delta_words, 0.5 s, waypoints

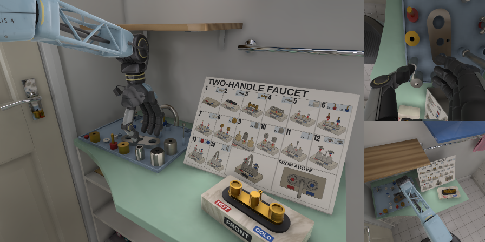R -137 342 685, 5 100 -1, 54 -2 84, 48, tips 0 -37 176, 30 34 178, 0 34 178, -30 34 178. Camera 1250, 0 40 92, 100 1 0

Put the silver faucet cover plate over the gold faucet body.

R left 41 down 5 away 80 ccw 14 tipleft 2 open 1t500500500i500500500m500500500r500500500
